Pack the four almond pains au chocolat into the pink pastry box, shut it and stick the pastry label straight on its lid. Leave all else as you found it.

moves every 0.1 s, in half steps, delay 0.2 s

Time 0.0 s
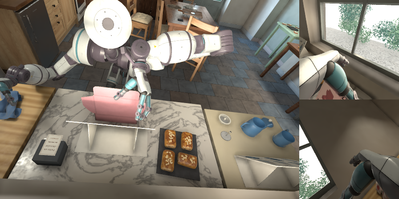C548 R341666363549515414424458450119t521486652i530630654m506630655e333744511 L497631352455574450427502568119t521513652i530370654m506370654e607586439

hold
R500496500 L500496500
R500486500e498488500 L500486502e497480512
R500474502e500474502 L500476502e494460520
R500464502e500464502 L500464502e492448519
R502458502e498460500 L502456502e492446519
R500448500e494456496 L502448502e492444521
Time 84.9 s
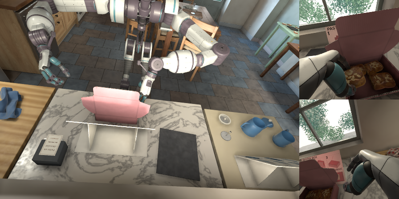C548 R402661415572567482476500403040t522527653i530588655m506588654e333624560 L502692422462592511493486599056t521480653i530404654m506403654e631624474

L484502500
hold
L502500500500500500500
L500500500
L500502500
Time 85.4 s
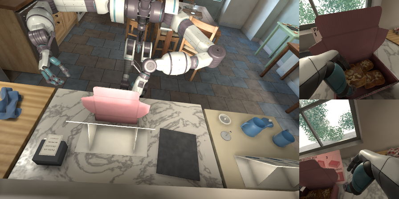C548 R402661416572567482476500403040t521527653i530588655m506588654e333624560 L495694422462592512500486599056t521480653i530404654m506403654e627625472

L500510498500502500500
L501522496500504500500
L499538494500506500500
L499548494500506500500
L501554496500504502500e496524503
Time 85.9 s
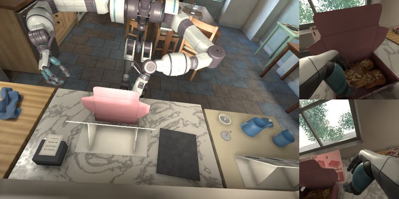C548 R402661416572567482476500403040t521527653i530588655m506588654e333624560 L495697422463592513502486599056t521480653i530404654m506403654e627628472

L502552498
L502548500
L500542500
L500536500
L500530500t500499500
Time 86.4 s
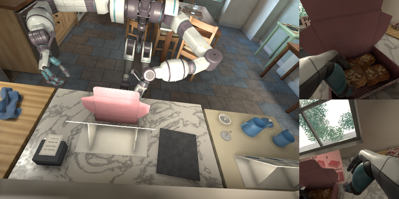C548 R402661415572567482476500403040t521527653i530588655m506588654e333624560 L495711421463592515504486599056t521480653i530404654m506403654e626635473

L500524500500500498500t500502500i500498500m500498500e496506499
L500518500t500506500i500493500m500494500
L500510498500500500500t500509500i500490500m499491500
L500504498t500508500i500491500m499491501
L502500498i500493500m499492501
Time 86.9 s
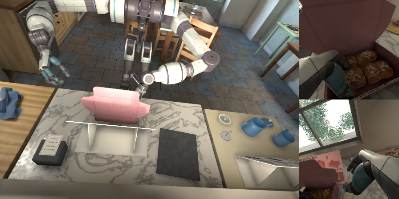C548 R402661416572567482476500403040t521527653i530588655m506588654e333624560 L495717421463592514504486599062t521484653i530401654m506401654e625638473

L502500498i500495500m499493501
L499500496i500496500
Lm499495500
hold
hold
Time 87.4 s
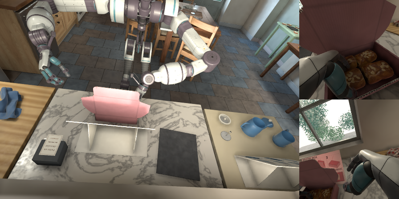C548 R402661416572567482476500403040t522527653i530588655m506588654e333624560 L495717420463592514504487599077t521490653i530393654m506394654e625637473

hold
L500494498
L500484498m500498500
L502466500i500499501m500499501
L502450500t500498500i500502500m500500501e508468497
L508434499t500494500i500507500m500505500e514456498
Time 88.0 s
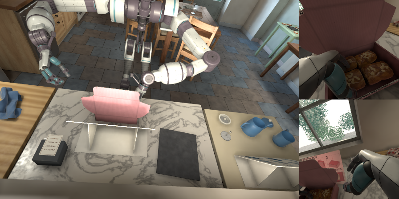C548 R402661415572567482476500403040t521527653i530588655m506588654e333624560 L495715420463592514504486599078t521490653i530392654m505392654e625636473

L516424501t500491500i500510500m500509500e523452505
L522414501t500489500i500511500m500512499e526450508
L520406499500500500500t500490500i500511500m500512500e524448508
L507402495498500500500t500491500i500511500m500512500e510448500
L491398493496500501500t500491500i500511500m500511500e499446492
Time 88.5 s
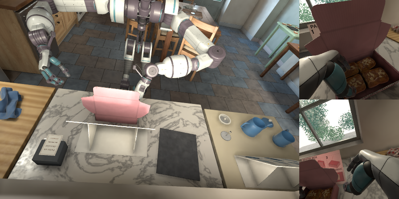C548 R402661415572567482476500403040t521527653i530588655m506588654e333624560 L498695420463592514504487599058t521481653i530403655m505401655e631623475

L480398491496500499500t500491500i500505500m500505500e488448486
L474396488496498499500t500497500i500505500m500505500e479448481
L472396486496498499500t500497500i500503500m500504500e479446481
L473398484494498501500t500499500i500502500m500501500e477448483
L476402475494498501500t501491498i500506498m500503499e475450484
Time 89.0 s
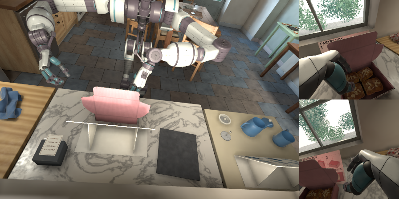C548 R402661416572567482476500403040t521527653i530588655m506588654e333624560 L495667418463592510503491600036t521470653i530414655m505414655e628609471

L476410465496500499500t500498500i500501500m500501500e469454481
L477418455496500499500t500496499i500503499m500502499e471460482
L478426449494498501500t500493498i500505499m500504499e467464483
L483450444494498501500t500502500i500499500m501500500e474476486
L485470442494498501500i500497501m500499501
